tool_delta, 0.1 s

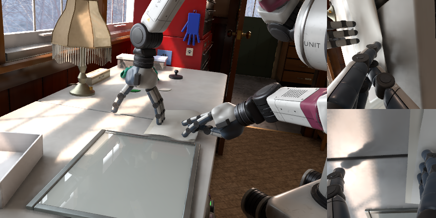R -51 321 924, -4 100 1, 97 5 -22, 126, tips 0 -75 145, 23 74 147, 0 74 147, -23 74 147. L 118 330 814, -66 59 47, 48 81 -34, 0, tips 0 -26 140, 23 -10 156, 0 -38 158, -23 -10 156. Camera 1080, 3 31 95, 100 -9 0

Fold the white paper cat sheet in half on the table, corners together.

R500499502501500500500t500500500i500499500m500499500r500499500 L499495498t500489492i500500500m500528498r500500500
